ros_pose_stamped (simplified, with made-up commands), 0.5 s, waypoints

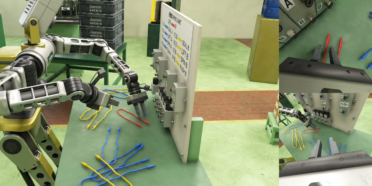R 392 -322 287, 59 62 -51, 72 -69 0, 26. L 554 48 34, 29 -40 -87, -82 -58 -1, 26. Base. Camera 383 -1331 758, 10 91 -39, 99 -9 3
right_pose: {position: {x: 0.3919, y: -0.3222, z: 0.2866}, orientation: {x: -0.800, y: -0.342, z: -0.453, w: 0.194}}
right_gripper: {position: 0.0261}
left_pose: {position: {x: 0.5538, y: 0.0483, z: 0.0336}, orientation: {x: 0.859, y: -0.445, z: 0.226, w: 0.114}}
left_gripper: {position: 0.0263}
base: {forward: 0.0000, left: 0.0000, turn_left: 0.000}

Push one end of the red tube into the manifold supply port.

right_pose: {position: {x: 0.3919, y: -0.3220, z: 0.2866}, orientation: {x: -0.800, y: -0.342, z: -0.453, w: 0.194}}
left_pose: {position: {x: 0.5534, y: 0.0426, z: 0.0154}, orientation: {x: 0.859, y: -0.445, z: 0.226, w: 0.114}}
base: {forward: -0.0001, left: 0.0000, turn_left: 0.000}
